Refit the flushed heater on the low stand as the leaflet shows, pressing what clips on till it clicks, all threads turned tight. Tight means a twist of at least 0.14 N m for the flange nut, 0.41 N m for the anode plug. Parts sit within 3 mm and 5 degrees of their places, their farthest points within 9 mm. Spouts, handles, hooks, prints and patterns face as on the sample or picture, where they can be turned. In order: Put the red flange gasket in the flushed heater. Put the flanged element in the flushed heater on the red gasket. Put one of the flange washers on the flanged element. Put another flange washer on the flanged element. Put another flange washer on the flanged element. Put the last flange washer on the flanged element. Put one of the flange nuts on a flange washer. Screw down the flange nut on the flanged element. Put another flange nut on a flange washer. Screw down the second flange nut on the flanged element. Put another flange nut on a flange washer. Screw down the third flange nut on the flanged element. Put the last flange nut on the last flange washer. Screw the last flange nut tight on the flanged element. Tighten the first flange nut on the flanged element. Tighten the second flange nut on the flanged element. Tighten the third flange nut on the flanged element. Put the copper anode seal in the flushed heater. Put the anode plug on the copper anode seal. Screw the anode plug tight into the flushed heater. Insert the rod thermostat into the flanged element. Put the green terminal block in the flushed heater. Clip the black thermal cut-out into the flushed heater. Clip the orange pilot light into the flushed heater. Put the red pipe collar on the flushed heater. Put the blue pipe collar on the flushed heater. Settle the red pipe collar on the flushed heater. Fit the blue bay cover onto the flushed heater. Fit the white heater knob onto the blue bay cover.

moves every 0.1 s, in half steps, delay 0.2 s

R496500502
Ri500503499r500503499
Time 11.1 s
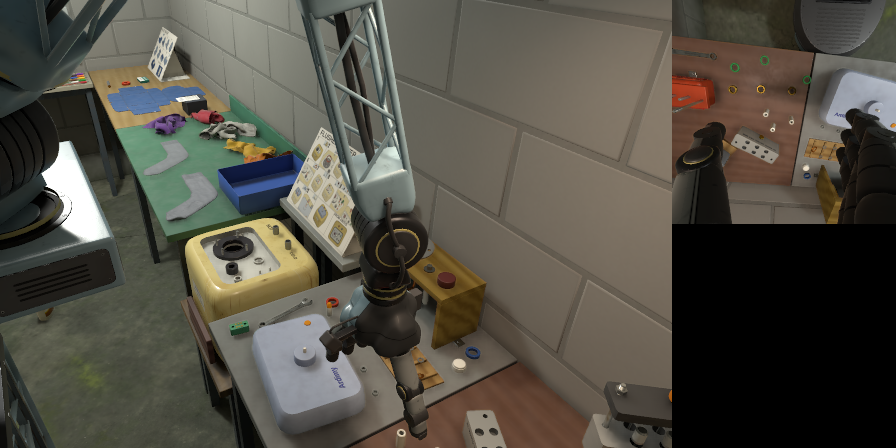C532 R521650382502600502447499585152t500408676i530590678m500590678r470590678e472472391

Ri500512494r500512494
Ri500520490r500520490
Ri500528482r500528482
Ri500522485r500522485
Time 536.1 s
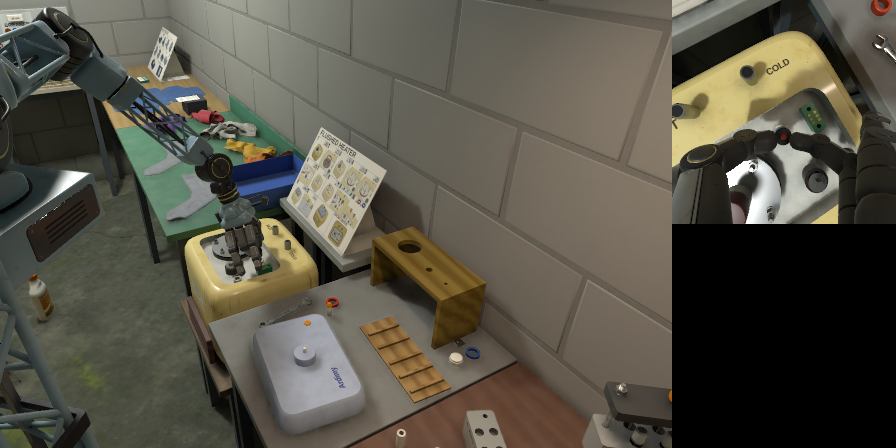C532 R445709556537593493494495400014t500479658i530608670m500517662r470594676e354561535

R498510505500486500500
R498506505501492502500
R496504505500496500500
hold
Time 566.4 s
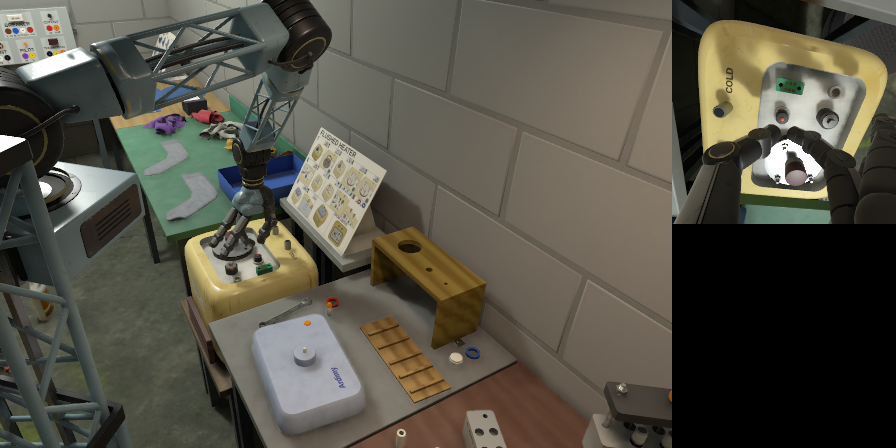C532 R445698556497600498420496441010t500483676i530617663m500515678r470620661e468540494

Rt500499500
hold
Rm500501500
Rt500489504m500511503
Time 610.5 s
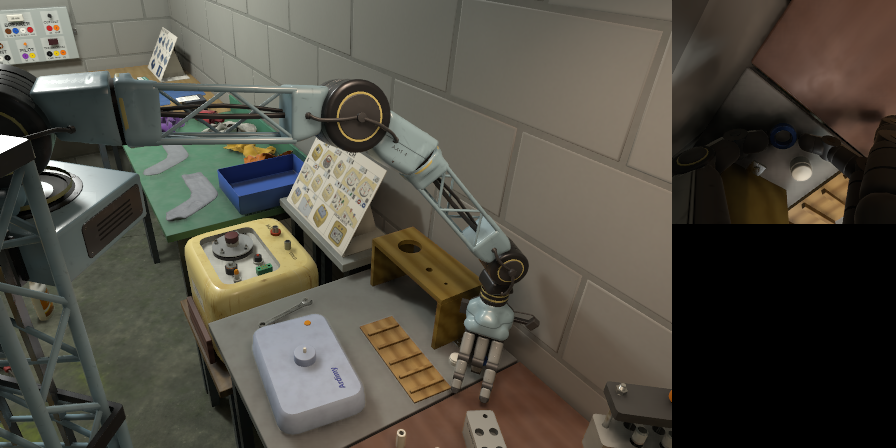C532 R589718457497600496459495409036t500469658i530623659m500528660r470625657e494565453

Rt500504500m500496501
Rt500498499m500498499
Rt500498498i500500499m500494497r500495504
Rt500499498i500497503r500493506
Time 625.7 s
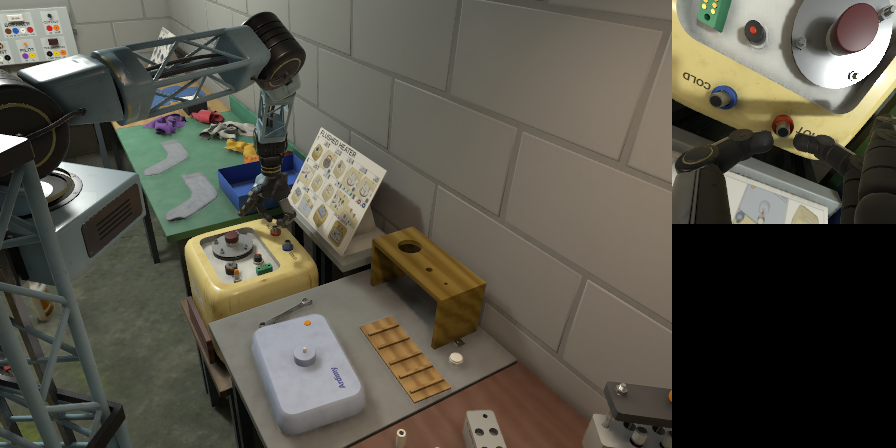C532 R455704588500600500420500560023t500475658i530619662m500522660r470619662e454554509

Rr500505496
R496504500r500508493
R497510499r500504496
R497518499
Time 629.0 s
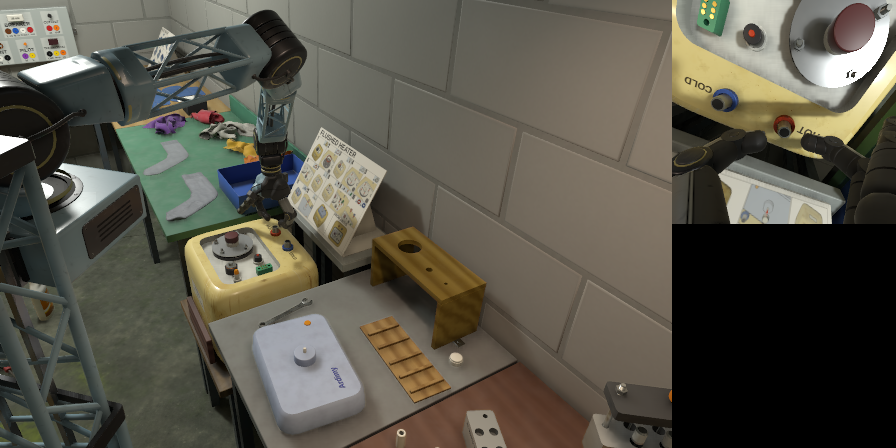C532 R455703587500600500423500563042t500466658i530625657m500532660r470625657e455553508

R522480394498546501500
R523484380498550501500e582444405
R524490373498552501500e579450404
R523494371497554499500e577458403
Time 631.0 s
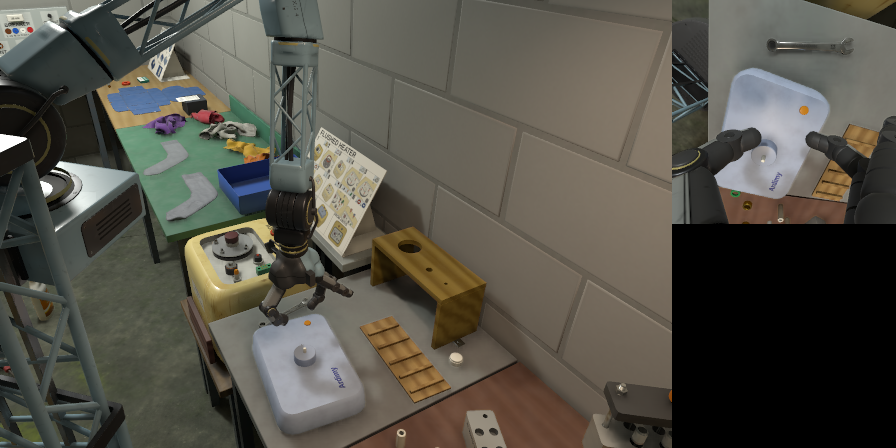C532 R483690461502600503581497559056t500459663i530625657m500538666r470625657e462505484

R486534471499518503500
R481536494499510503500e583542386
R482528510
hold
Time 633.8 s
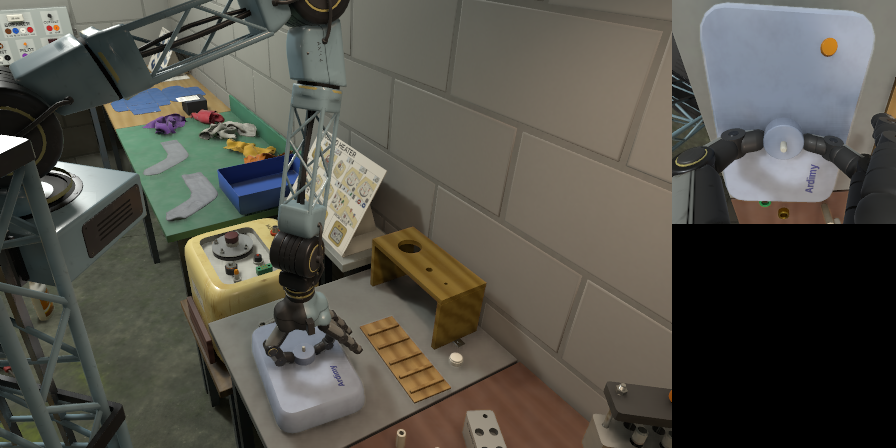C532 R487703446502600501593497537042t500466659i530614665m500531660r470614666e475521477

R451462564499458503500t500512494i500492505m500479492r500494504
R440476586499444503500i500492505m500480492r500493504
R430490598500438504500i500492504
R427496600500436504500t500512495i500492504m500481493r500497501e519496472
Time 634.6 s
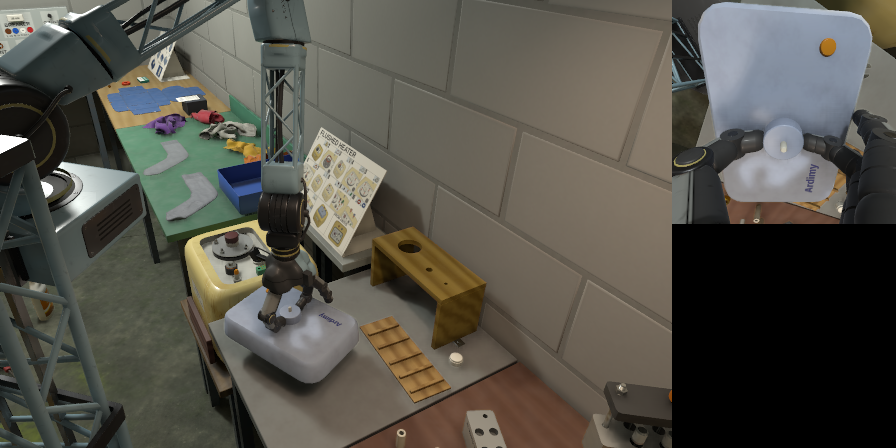C532 R478690465502600503555497583042t500465659i530597675m500530660r470600674e455508494

R422502595499438503500t500513494m500480492r500497501
R421502596499440503500t500514493m500478490r500497501
R423502593499440503500
R422504591499442503500t500515493
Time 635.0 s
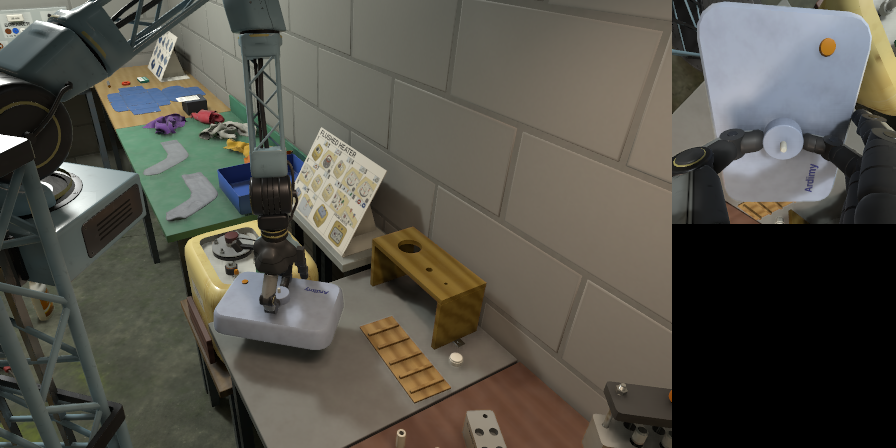C532 R470689480501600503518497598042t500465659i530596675m500530660r470597675e441507505

R419504593501442502500e558496456
R415504590501442502500e564496455
R417504585499444503500e577496449
R435504568498450501500e601498435
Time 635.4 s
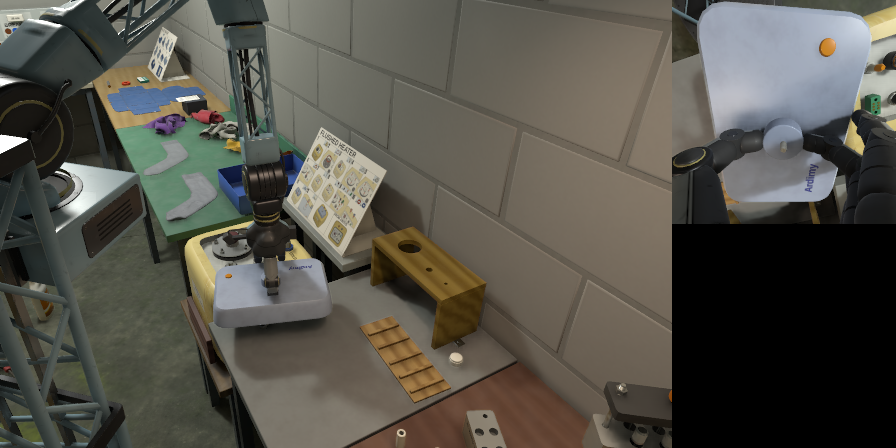C532 R463688494499600504478496598042t500465659i530596675m500530660r470597675e431505510

R456504556500462500500e594504443
R466504555502460499500e575510461
R465506549503466501500e574514464
R477502545504470500500t500514494m500479491e517520502
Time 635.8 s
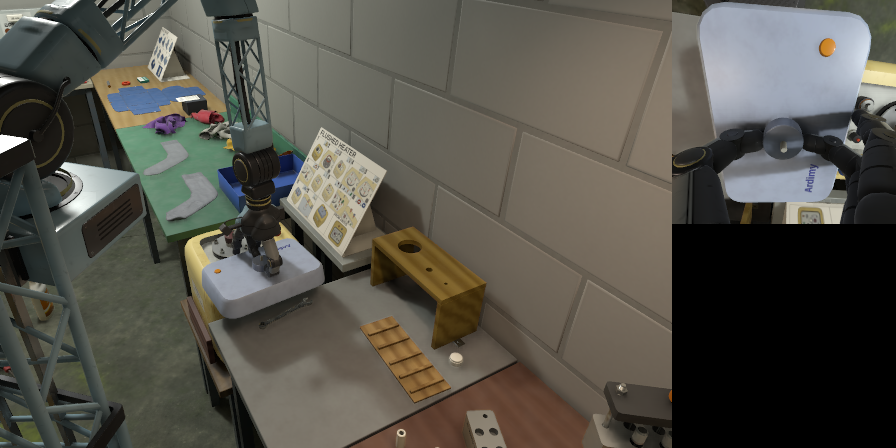C532 R455686508497600501441497581042t500465659i530596675m500530660r470597675e426502511

R470502544504464500500e467524532
R462498555504458498500t500515493m500478490e454522537
R463496561502452499500e457524533
R468496566502448499500e460526531
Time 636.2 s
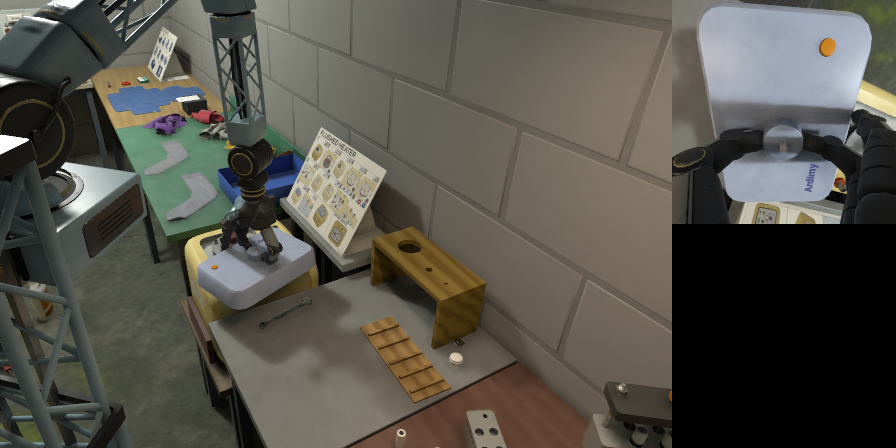C532 R451685518497600502423496564042t500465659i530596675m500530660r470597675e427501510

R464498572500446500500e471526525
R460498577499444498500
R459498575499444498500
R461498574500444500500
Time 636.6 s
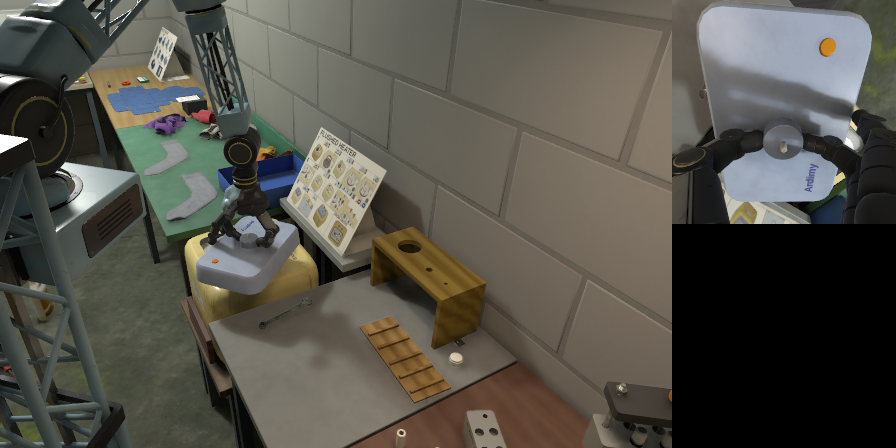C532 R444684531496600502405496530042t500465659i530596675m500530660r470597675e407503519

R464500575500444500500
R465502577502446499500
R463508573500448500500e549524503
R466510567500450500500
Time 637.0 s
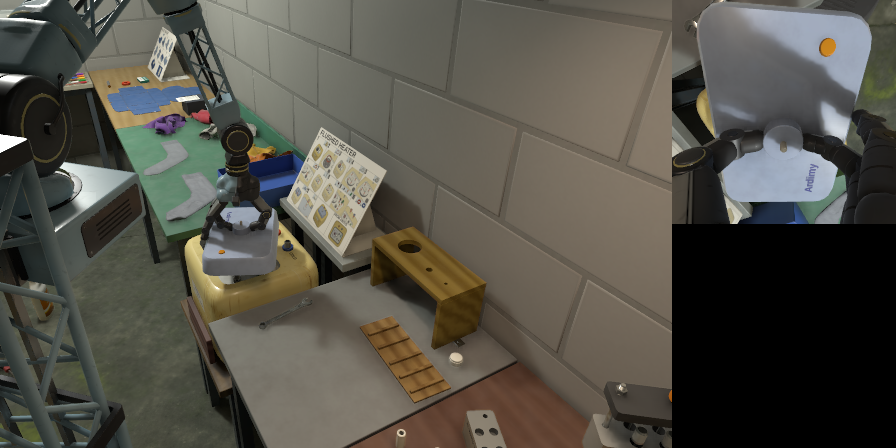C532 R436683546496600500401496490042t500465659i530596675m500530660r470597675e391506524

R473518554500456500500
R480524538500468500500
R489528522500482500500
R494526510
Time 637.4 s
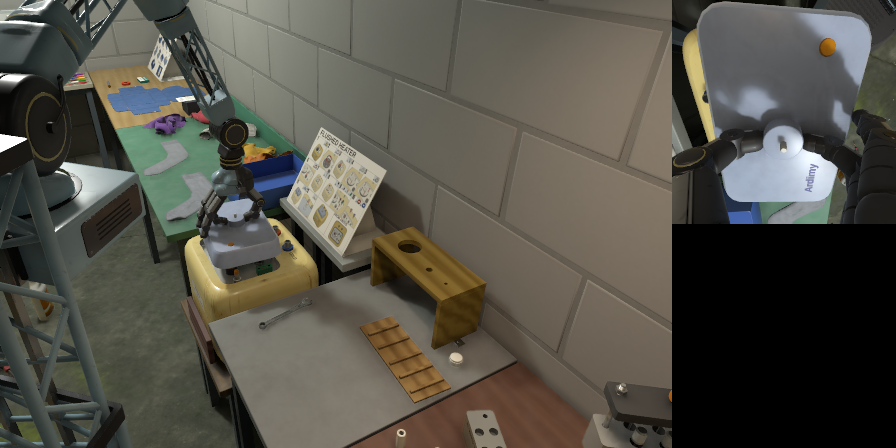C532 R430685558496600499410496457042t500465659i530596675m500530660r470597675e384512527

hold
hold
hold
hold
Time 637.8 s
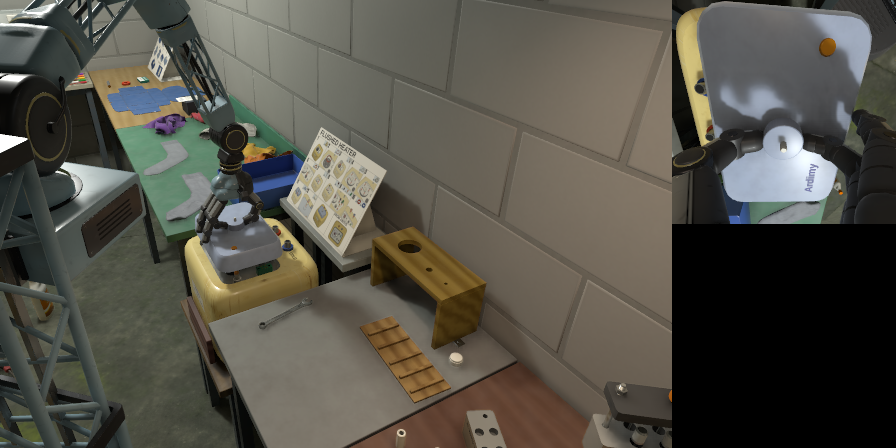C532 R430689559496600499412496452042t500465659i530596675m500530660r470597675e384516529

R497504504
hold
R498504505
R498504505
hold
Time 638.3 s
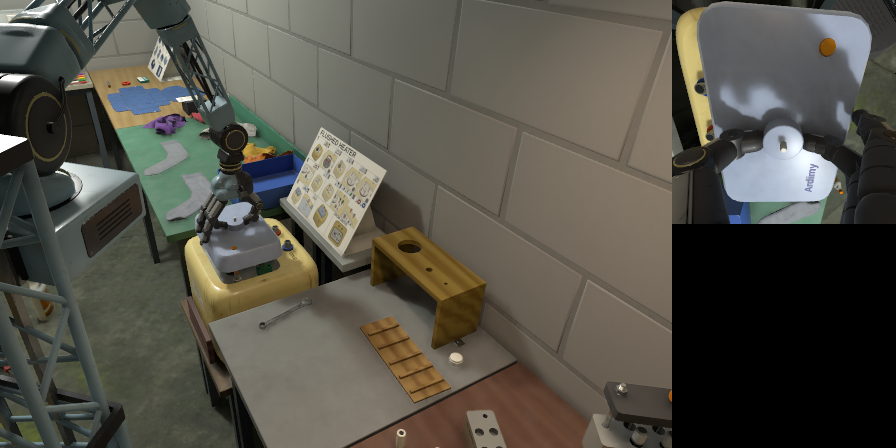C532 R429689559496600499412497452042t500465659i530596675m500530660r470597675e385516529

R497504504
hold
hold
R496508505
R494514506
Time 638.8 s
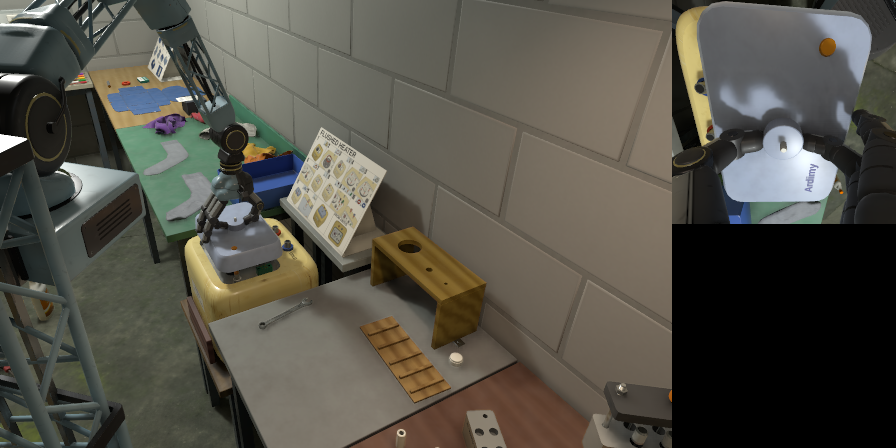C532 R430689559496600500412497452042t500465659i530596675m500530660r470597675e385516529

R494520506498500501500
R494526506
R496530505
R498530505
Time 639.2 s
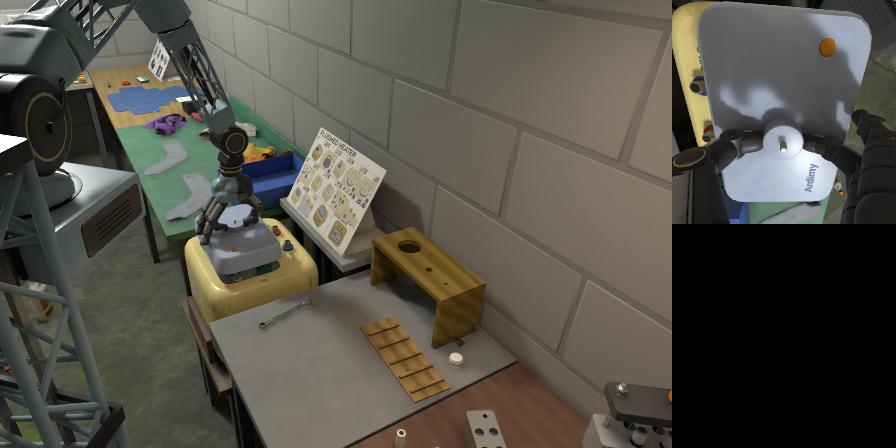C532 R429692560496600499412496452042t500465659i530596675m500530660r470597675e385518530

R497528504
R496526502
R497520504
R499516503
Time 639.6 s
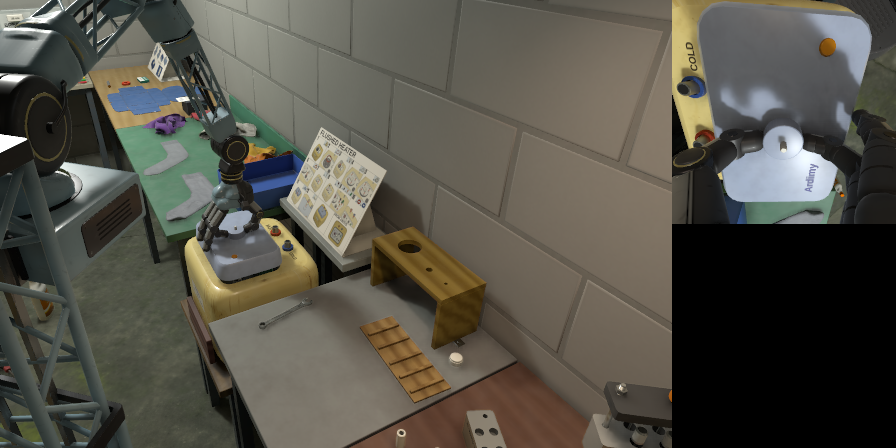C532 R429698560496600499412496452042t500465659i530596675m500530660r470597675e385523531

R499514503
R497514504e594508489
R496514505e593510490
R497514504e590508489
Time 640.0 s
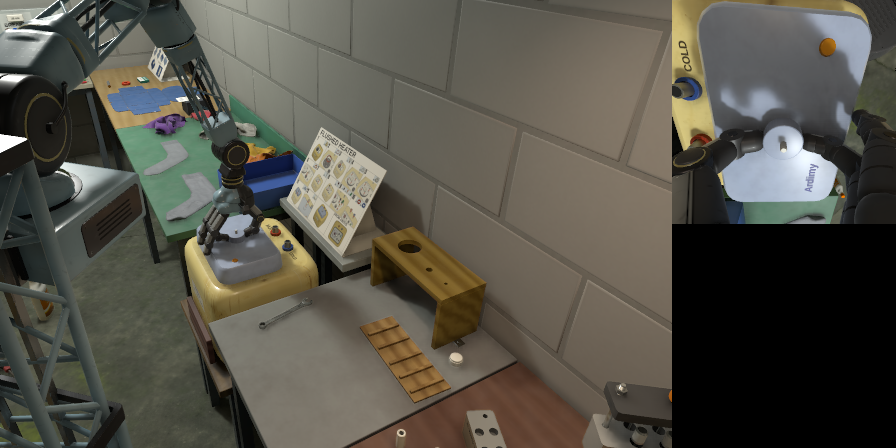C532 R429700560496600499412496452042t500465659i530596675m500530660r470597675e386526532

R496514502t500513494m500479492e588510490
R496520502t500512494m500481493e588512490
R496524502t500511495m500482494e593514490
R496526502t500511497m500481493e591516491
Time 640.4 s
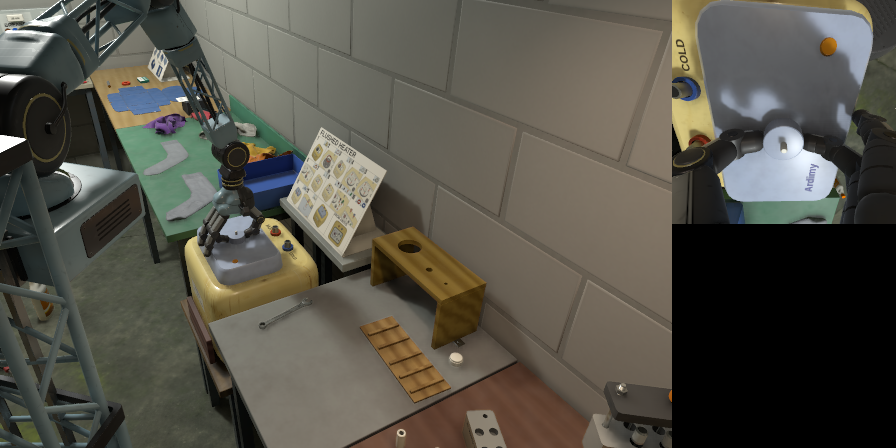C532 R429701560496600499412496452042t500465658i530597675m500530660r470597675e387527532

R497526504m500481492e591516491
R497526504497500499500t500512497m500480492e586514491
hold
Rt500514496m500478491
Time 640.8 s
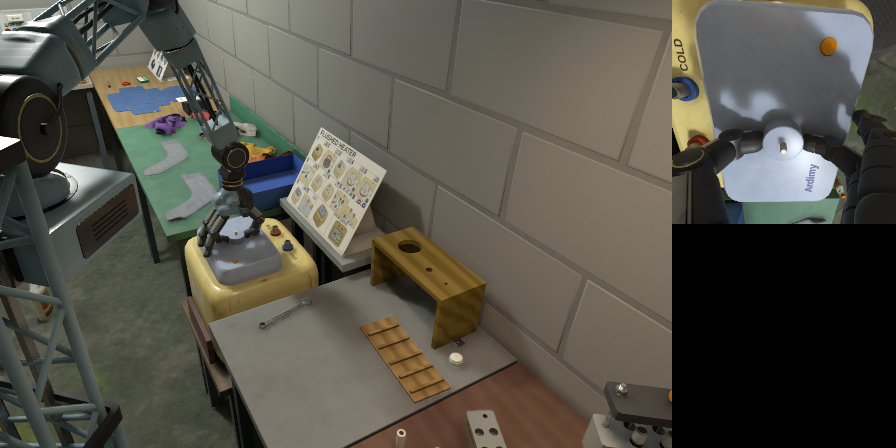C532 R429702560496600499412496452042t500465657i530597675m500530659r470597675e387528532

Rt500513496m500480492
R499516503t500506498i500499501m500491497r500499501
R499500503t500499500i500499500m500499500r500499500
R499496503i500500499m500501500r500500499
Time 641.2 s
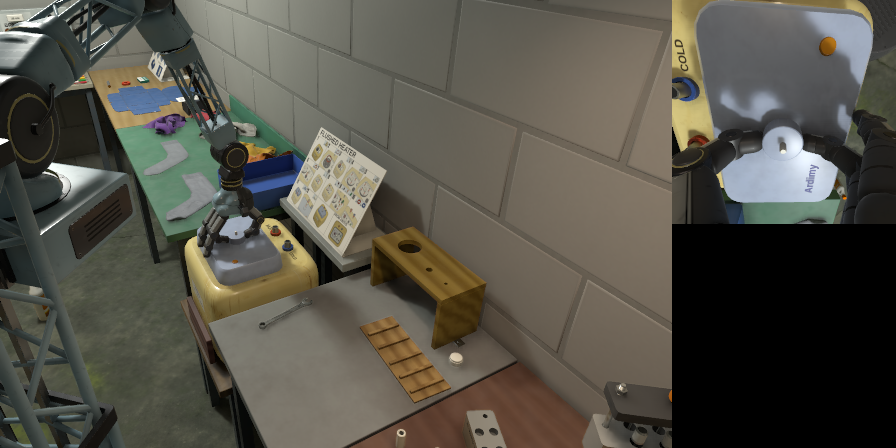C532 R429702560497600499412497452042t500464657i530597675m500530659r470597675e388529533

R500496504i500500499r500500499
Rt500500499i500501500m500501499r500501500
Rt500499500m500501499
Rt500495506i500505498m500506505r500505498
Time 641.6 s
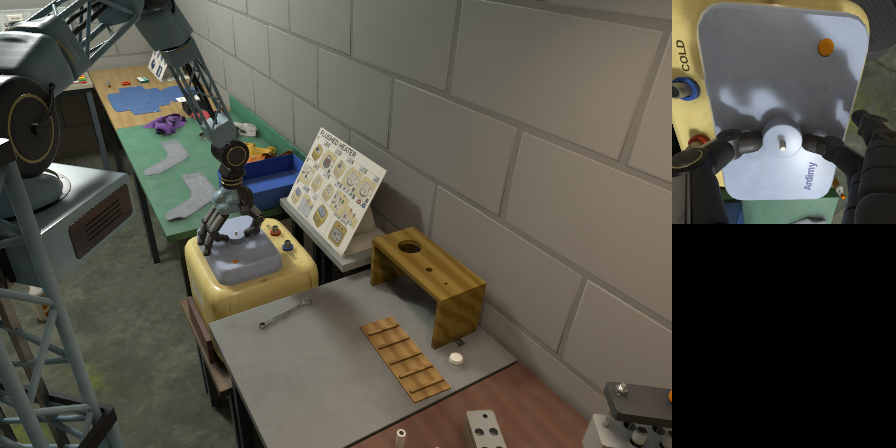C532 R429701560496600499412496452046t500463657i530596675m500532660r470597674e388528532

Rt500497506i500516491m500508507r500516491
Ri500520488r500520488
Ri500519487m500502502r500519487
Ri500513491m500499500r500513491
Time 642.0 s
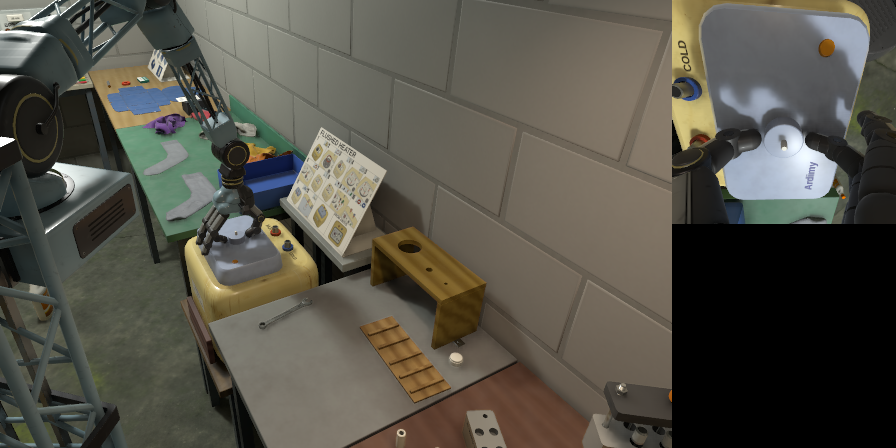C532 R429700560496600499412496452055t500460661i530606670m500538665r470606670e388528532

R495496503i500508494r500508494
R496480502t500499499i500505496m500498499r500505496
R507460492t500505495i500502498m500495494
R520444478t500505495m500495494
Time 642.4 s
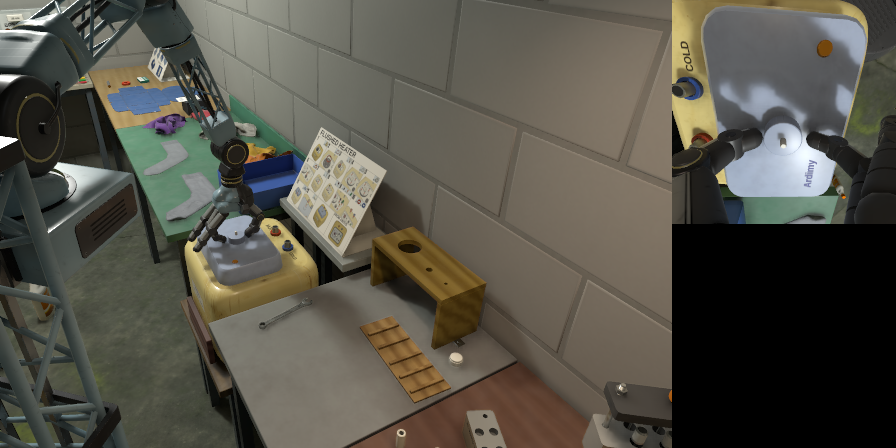C532 R429699560496600499412496452055t500460663i530623658m500539666r470623658e387526532

R542454452499502503500m500495496
R565478423500506504500m500496499e658456454
R582502405503508505500m500495499e663478456
R587510402503508505500t500501500m500496500e651498460
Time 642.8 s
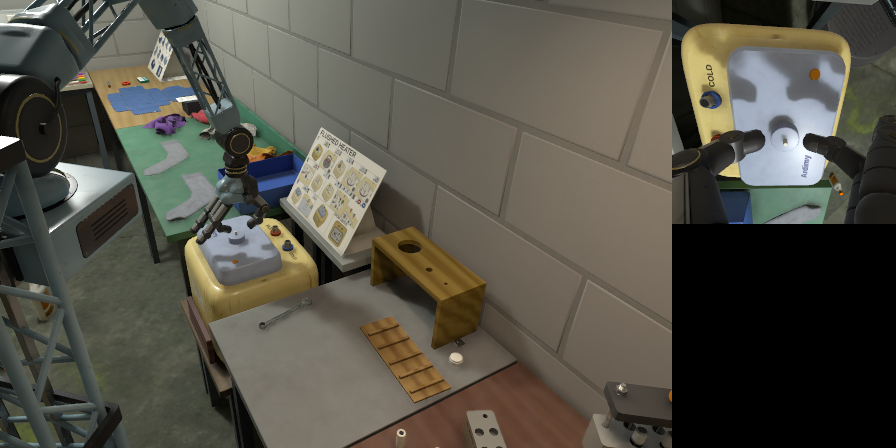C532 R435689552496600499412496453045t500465658i530621660m500533660r470623659e390516528

R585516401503508505500t500502501m500498500e640516464
R584516404503508505500e650516454
R583516402503506505500t500503500i500505496r500503497
R583514402503506505500
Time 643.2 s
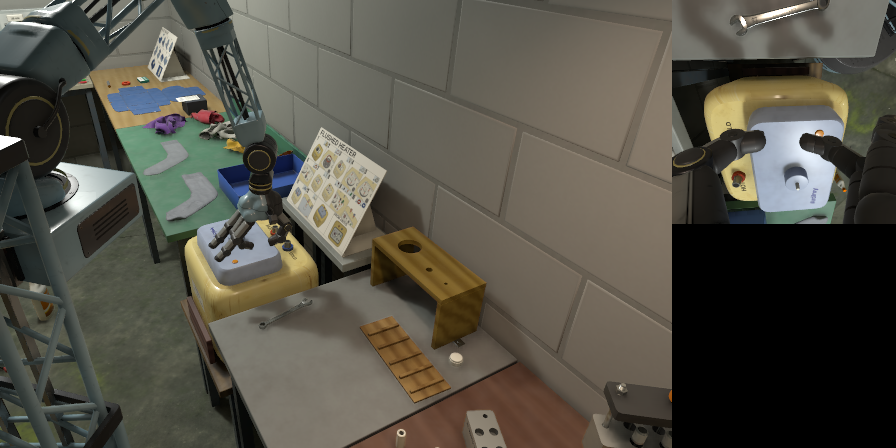C532 R454690531492600502409494458040t500466658i530621660m500529660r470623659e409512523

R581514403505508504500
R578516405505508504500i500501499
R582518405505508504500
R584520404505508504500
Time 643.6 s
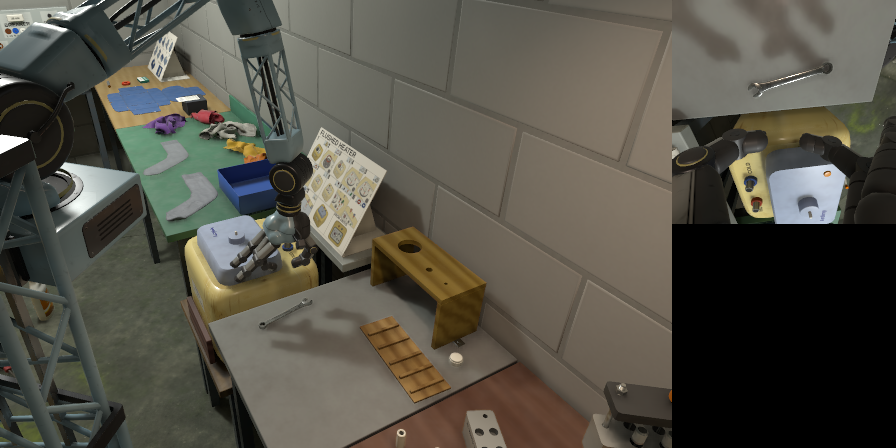C532 R472693510489599505408491463038t500468658i530625657m500529660r470623659e434511511

R586518403506508503500e629560415
R586518403506508503500
R586518403505506502500
R582518405505504502500
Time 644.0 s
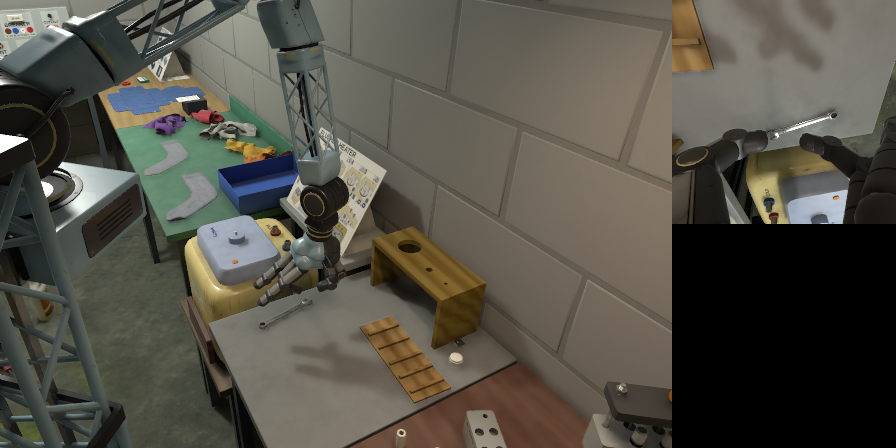C532 R490695489485599508406489467038t500468658i530625657m500529660r470623659e455513496

R586518407
R589516405502502499500e582592437
R596516413e576598440
R602516423e574606439
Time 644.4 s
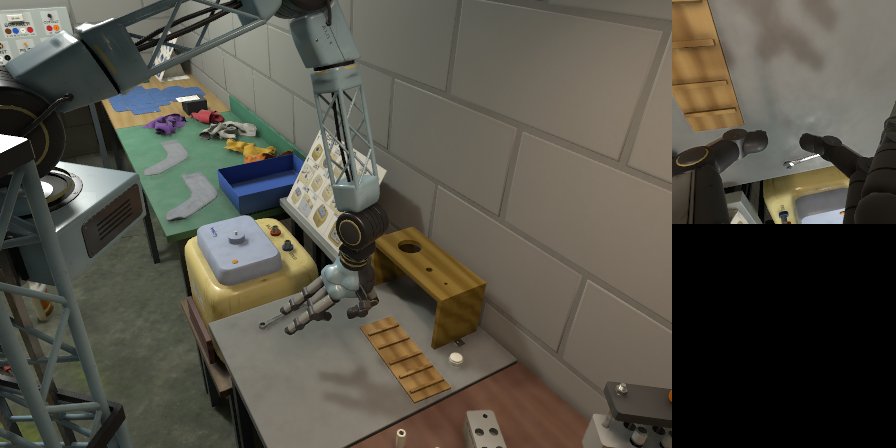C532 R508698467484598511406488469038t500468658i530625657m500529660r470623659e470518482

R612516438
R621514454
R623514478501502497500
R615516494500504500500
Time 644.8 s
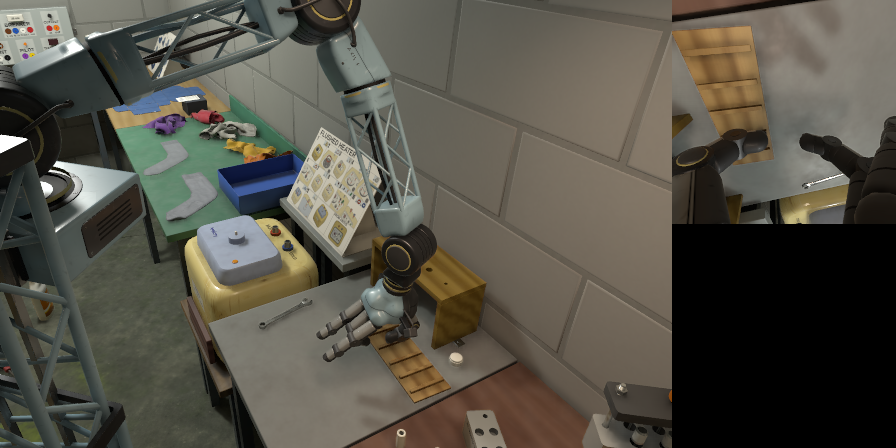C532 R531701451483598511406487469038t500468658i530625657m500529660r470623659e479526473

R602520503498504501500
R582526503497504504500
R555534497497506504500
R532546483497508506500
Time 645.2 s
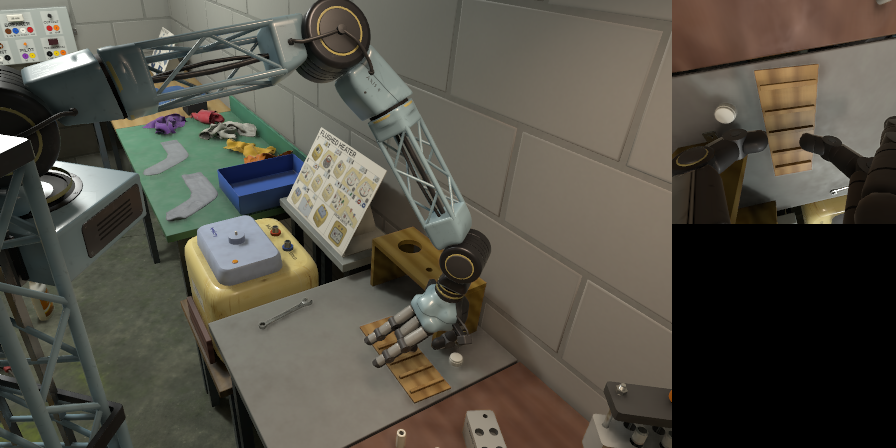C532 R556703451483598510406487470038t500468658i530625657m500529660r470623659e484540471

R501556470496510509500
R469560460
R442556452
R431544445
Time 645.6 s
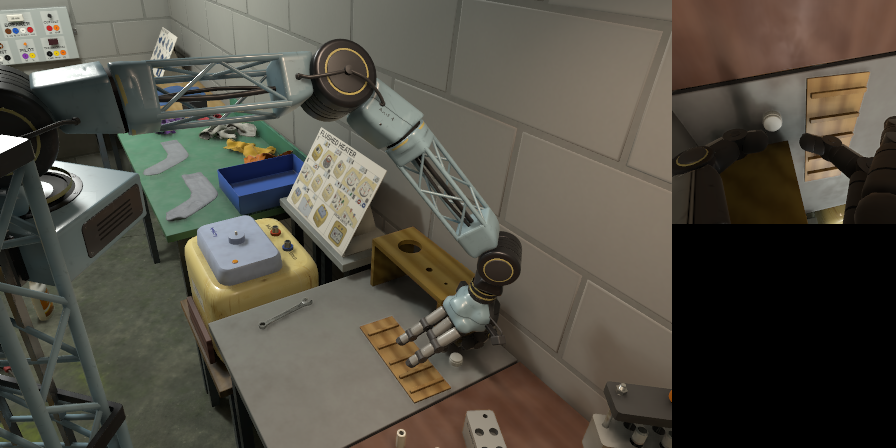C532 R573708455482598510406486470038t500468658i530625657m500529660r470623659e488556467

hold
hold
R419536433
hold
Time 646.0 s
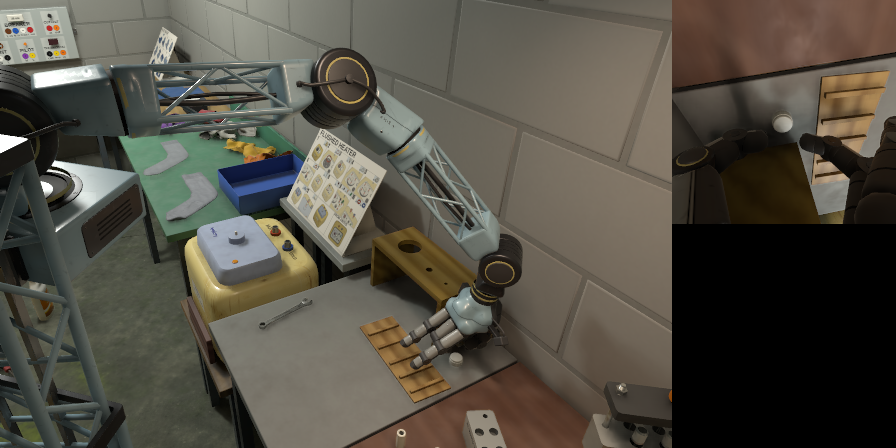C532 R575710457485598511406489469038t500468658i530625657m500529660r470623659e488559466

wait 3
R415544428
R414552426491514516500
R412560423
R412562423e529628411
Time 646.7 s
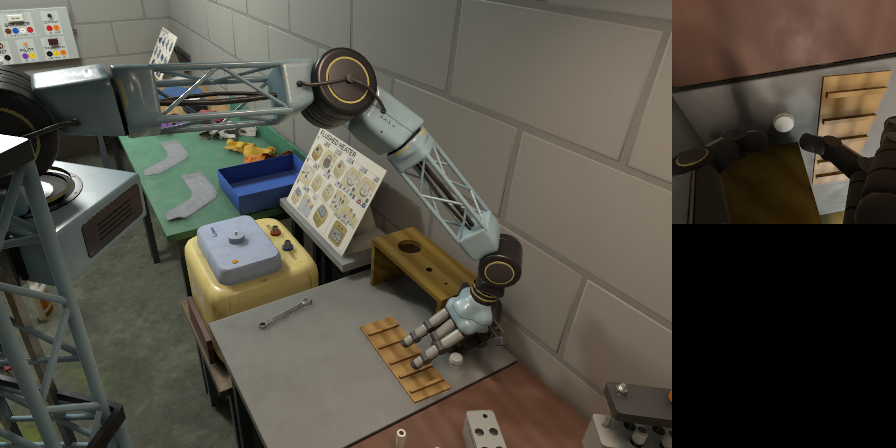C532 R575710457485598511406489469038t500468658i530625657m500529660r470623659e488559466

R411562421
R414556422
R410552424
R409548427
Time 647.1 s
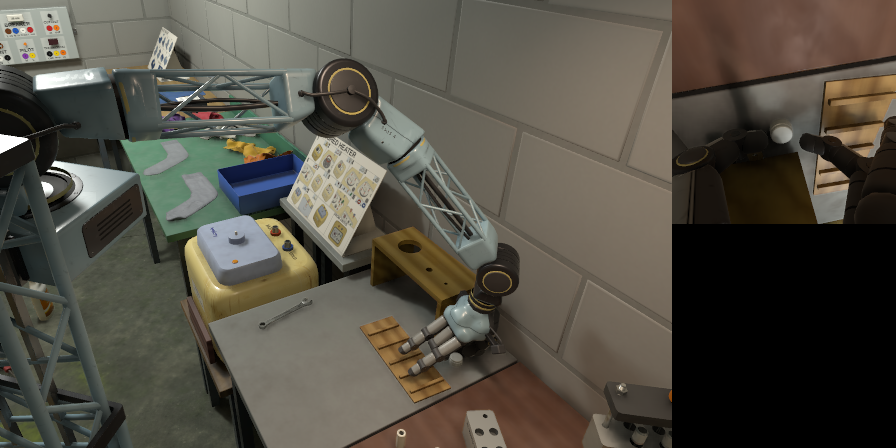C532 R574715456484598511406488469038t500468658i530625657m500529660r470623659e489563464

R411542426
hold
R410538424
Rt500503500m500496500r500502498
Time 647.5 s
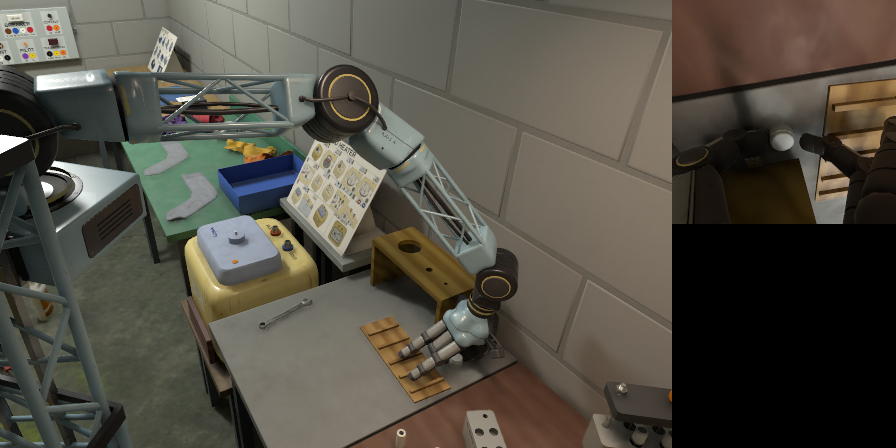C532 R574718456485598511406489469038t500468658i530625657m500529660r470623659e489565464

Rt500507500m500493500
Rt500510500m500494500
Rt500505500m500495500
Rt500497500m500499500
Rt500497499i500497502m500495498r500502498
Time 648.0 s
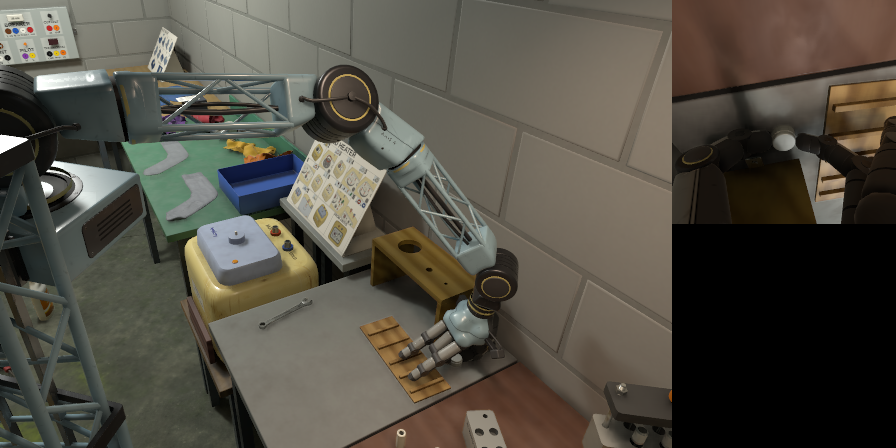C532 R574718456485598511406489469027t500475658i530625657m500524660r470622660e489565464

Rt500499498i500493506m500494497r500497502
Ri500493506m500495498r500494505
Rt500504499i500492506m500496499r500494505
R407538423i500492506r500497503
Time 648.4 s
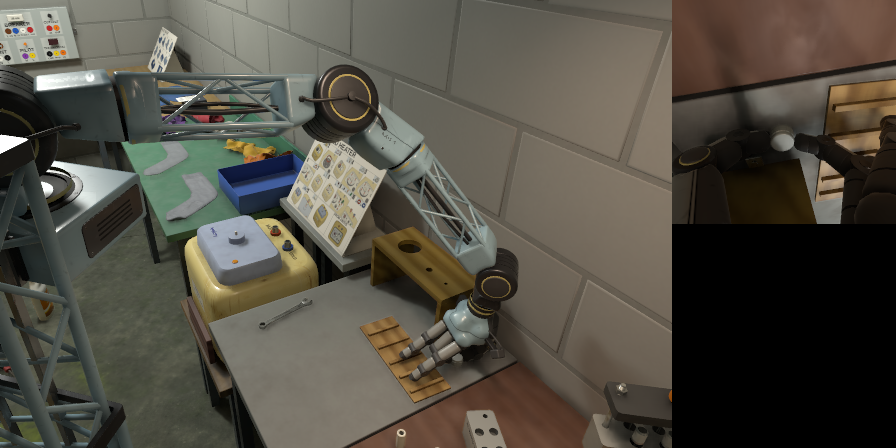C532 R574718456485598511406489469026t500472657i530621660m500521659r470618663e489565464

Ri500492506r500497502
Ri500492505m500496499
Ri500492505r500496502
Ri500493504r500496502
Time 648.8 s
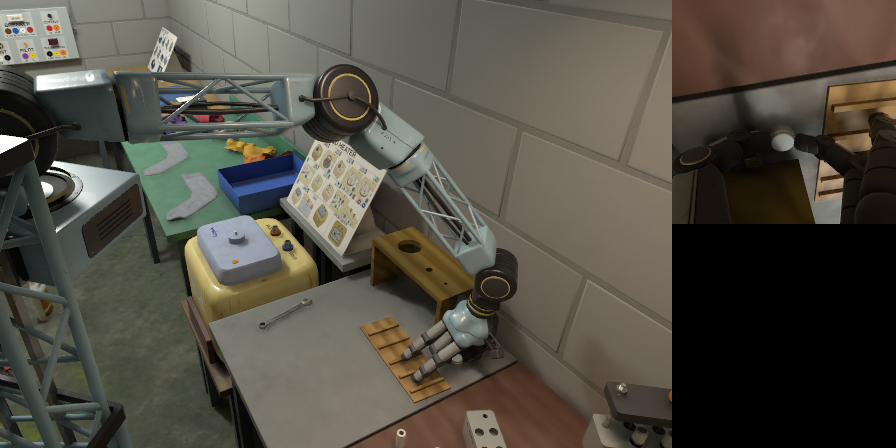C532 R574718456485598511406489469025t500473657i530612667m500522660r470612667e489565464

Ri500492505r500496503
Rr500494503
hold
Rr500499500
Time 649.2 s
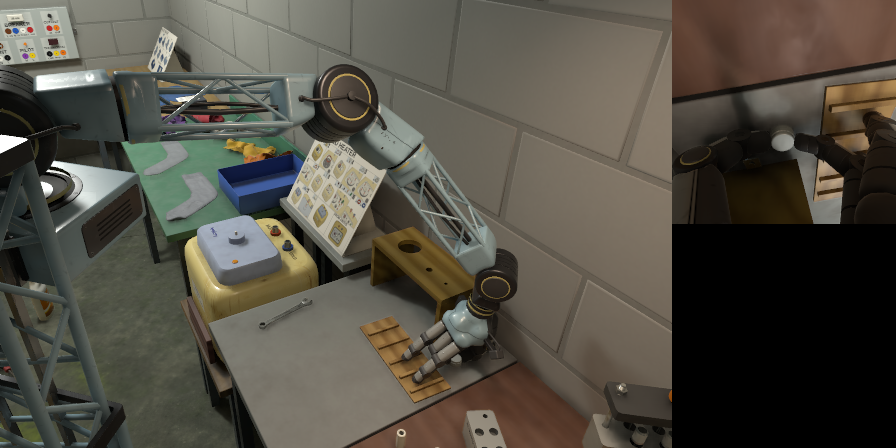C532 R573718455484598510406488469025t500473658i530607670m500522660r470608670e489565464

R419534433r500497501
R423526435
R425518439
R425512439
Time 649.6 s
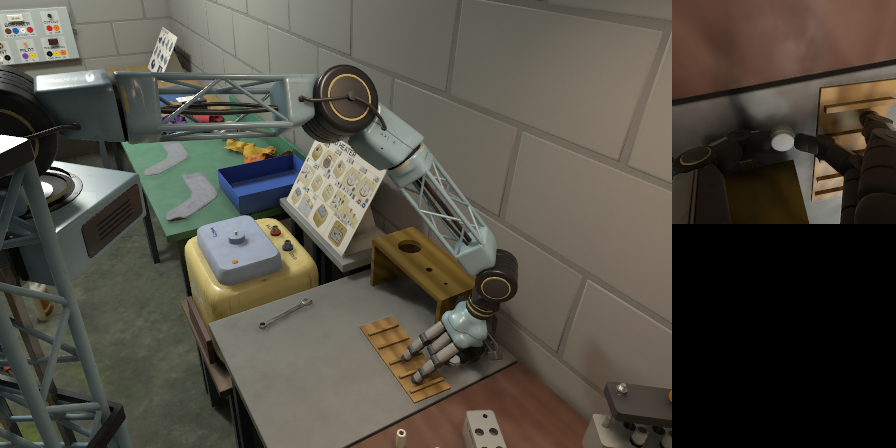C532 R572718455483598510406486470025t500473658i530604672m500522660r470603672e489565464

R423512435
R418520431
R418528431
hold
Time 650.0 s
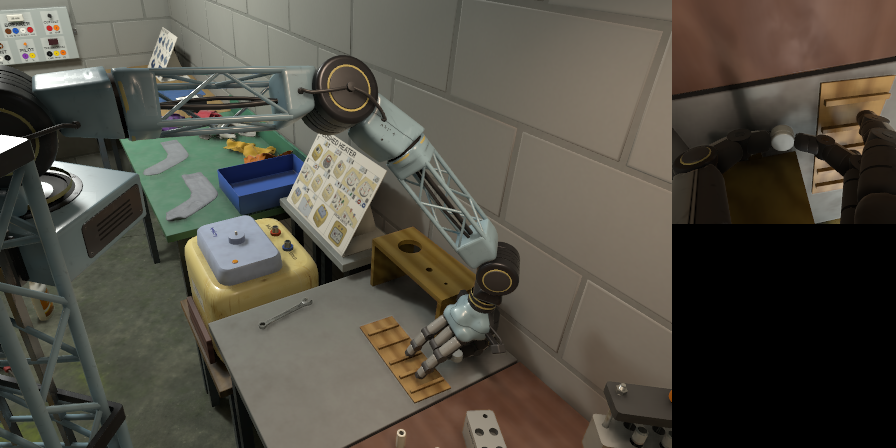C532 R574713456484598511406488469025t500473658i530602673m500522660r470601673e489562465

hold
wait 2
R413536429
R412534427
R412532427494512515500
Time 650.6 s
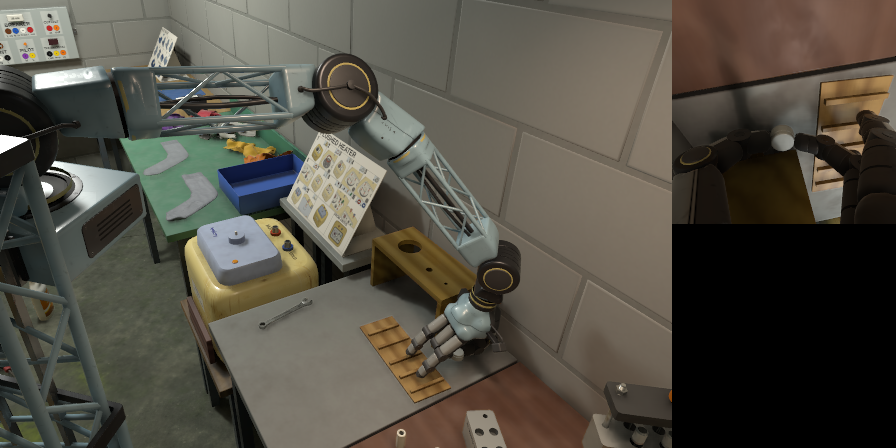C532 R574713456484598511406488469025t500473658i530602673m500522660r470601673e489561465

R415530428
hold
R417534432
hold
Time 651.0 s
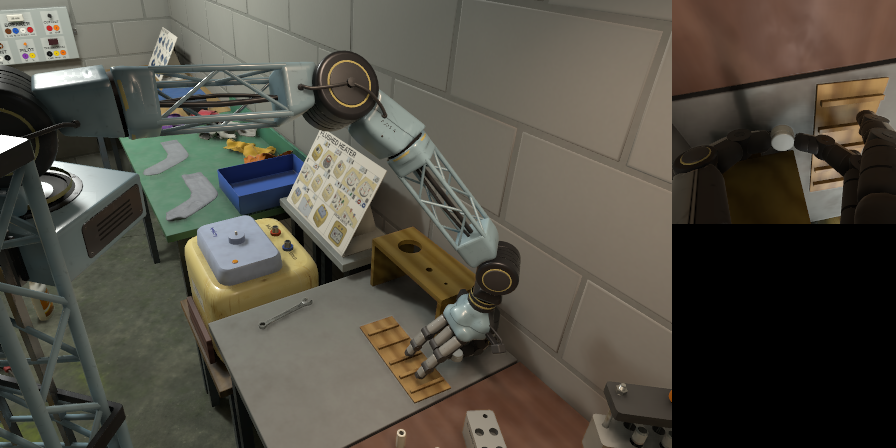C532 R573712454485598511406489469025t500473658i530602673m500522660r470601673e489560465

hold
R413518438
R408504441493510513500
R394492444496508509500
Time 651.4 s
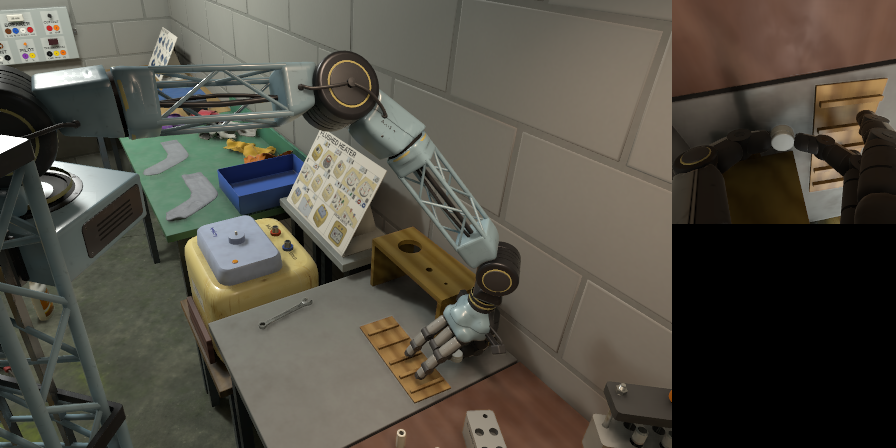C532 R573712454484598511406488469025t500473658i530602673m500522660r470601673e489560465

R373492444496506509500
R363492446497506506500
R358494453498504505500e517510468
R357494465e514508472
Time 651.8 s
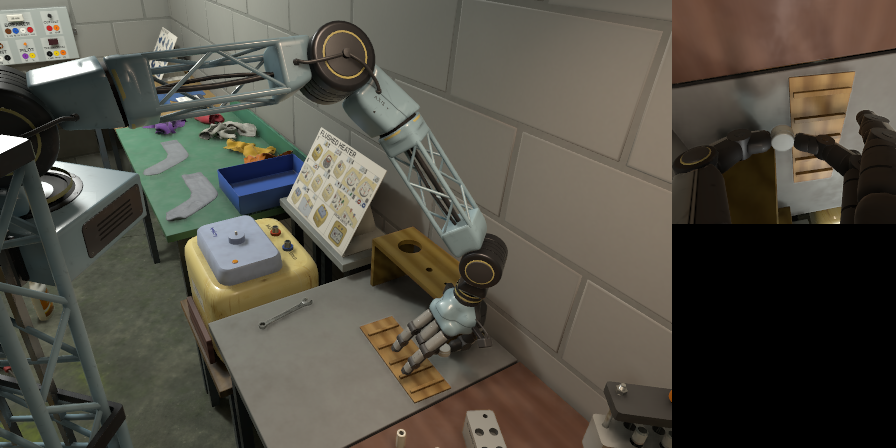C532 R563706452485598511406489469025t500473658i530602673m500522660r470601673e487549468

R360494481500502504500e513508477
R360492506499500503500
R362488528
R374486553
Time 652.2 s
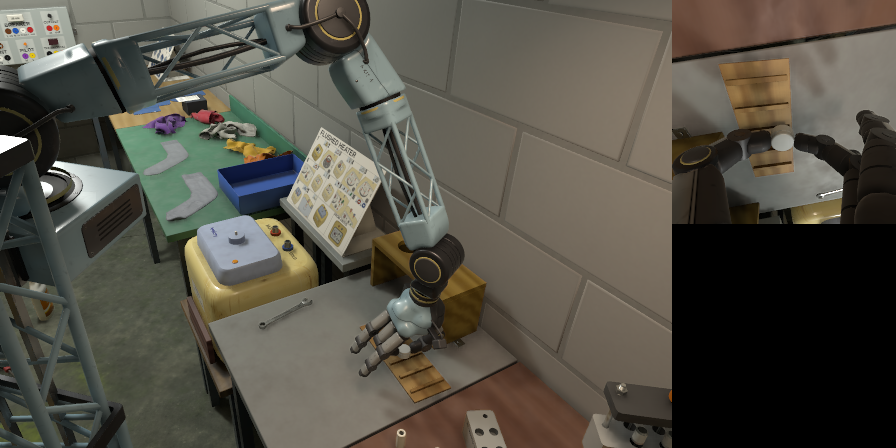C532 R538703448486598511406490469025t500473658i530602673m500522660r470601673e483533469

R390486574
R407486592e483522539
R412484601e478522544
R416484605502500499500e474522548
